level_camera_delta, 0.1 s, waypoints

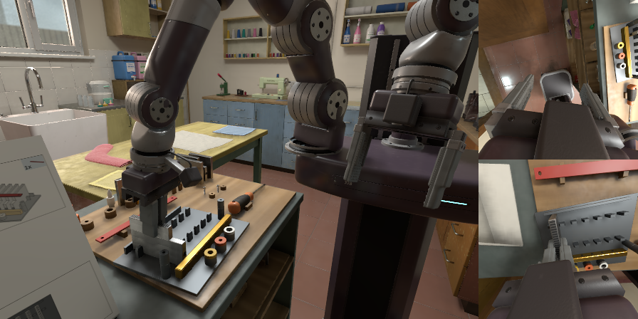R -156 279 424, -10 99 4, 40 0 92, 11. L 206 151 332, -22 96 -19, -64 0 77, 94. Base. Camera 365, 0 33 94, 100 -1 0

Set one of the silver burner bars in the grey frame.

R500500499500500500489 L501500500500500499500 B501500500
